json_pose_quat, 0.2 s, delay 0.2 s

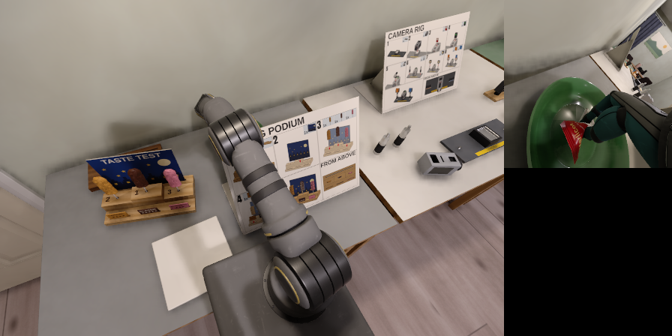R 592 -74 30, 0 0 -100, 1 -100 0, 0, tips 7 31 105, 15 41 105, 5 38 52. Base. Head -23 55. Camera 6 131 722, 52 -22 -82, -39 -92 0
{"arm": {"position": [0.592, -0.074, 0.030], "rotation": [0.002, 1.000, 0.007, -0.001], "gripper": 0.000, "thumb": [0.007, 0.031, 0.105], "index": [0.015, 0.041, 0.105], "middle": [0.005, 0.038, 0.052]}, "base": [0.000, 0.000, 0.000], "head": [-0.398, 0.968]}

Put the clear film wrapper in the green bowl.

{"arm": {"position": [0.592, -0.073, 0.026], "rotation": [0.002, 1.000, 0.006, -0.002], "thumb": [0.014, 0.046, 0.100], "index": [0.017, 0.029, 0.100]}, "head": [-0.395, 0.965]}
